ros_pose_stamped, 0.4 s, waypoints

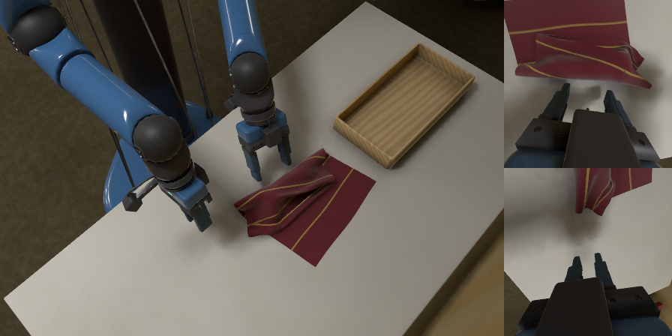R 505 -8 87, 24 10 -97, 88 40 26, 26. L 420 176 36, 42 4 -91, 22 -97 6, 66. Base. Camera 892 -21 924, -47 15 -87, 35 94 -2
right_pose: {position: {x: 0.5047, y: -0.0077, z: 0.0873}, orientation: {x: 0.538, y: 0.833, z: 0.109, w: 0.073}}
right_gripper: {position: 0.0260}
left_pose: {position: {x: 0.4203, y: 0.1756, z: 0.0365}, orientation: {x: 0.970, y: 0.113, z: 0.217, w: 0.007}}
left_gripper: {position: 0.0658}
base: {forward: 0.0000, left: 0.0000, turn_left: 0.000}

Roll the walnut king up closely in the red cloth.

right_pose: {position: {x: 0.5046, y: -0.0078, z: 0.0874}, orientation: {x: 0.538, y: 0.833, z: 0.109, w: 0.073}}
left_pose: {position: {x: 0.4553, y: 0.1831, z: 0.0313}, orientation: {x: 0.964, y: 0.141, z: 0.223, w: 0.025}}
left_gripper: {position: 0.0940}
base: {forward: 0.0002, left: 0.0001, turn_left: 0.000}
